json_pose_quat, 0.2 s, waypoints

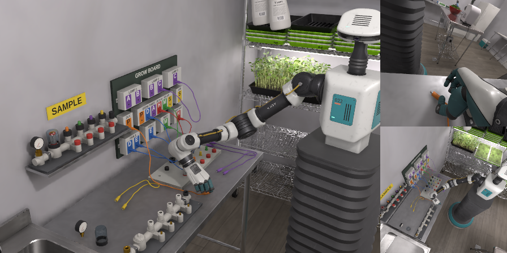R 350 -424 29, -28 7 -96, 23 97 0, 14, tips 17 26 106, 18 67 108, 7 43 74, -10 40 66, -21 39 60. Base. Camera 1492 509 975, -68 -61 -40, -67 74 0
{"arm": {"position": [0.350, -0.424, 0.029], "rotation": [0.143, -0.116, -0.983, -0.018], "gripper": 0.014, "thumb": [0.017, 0.026, 0.106], "index": [0.018, 0.067, 0.108], "middle": [0.007, 0.043, 0.074], "ring": [-0.010, 0.040, 0.066], "little": [-0.021, 0.039, 0.060]}, "base": [0.000, 0.000, 0.000]}

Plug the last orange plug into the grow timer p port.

{"arm": {"position": [0.342, -0.432, 0.005], "rotation": [0.144, -0.116, -0.983, -0.018], "thumb": [0.017, 0.027, 0.106], "ring": [-0.010, 0.040, 0.065]}}
